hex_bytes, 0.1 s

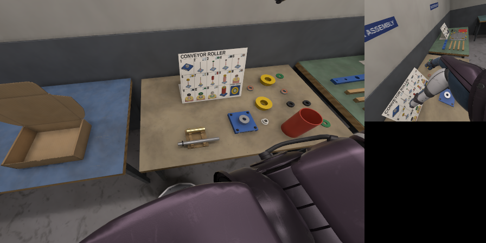R 195 97 437, -28 64 71, 96 12 27, 81, tips 13 -11 103, 20 89 104, 5 90 105, -9 34 55, -18 32 50. Base. Camera 694, 0 85 53, 100 0 0

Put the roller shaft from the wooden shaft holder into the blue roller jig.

75D7DA8DB8F97F58FB000800800800800800800800800800800800800800800800800800800
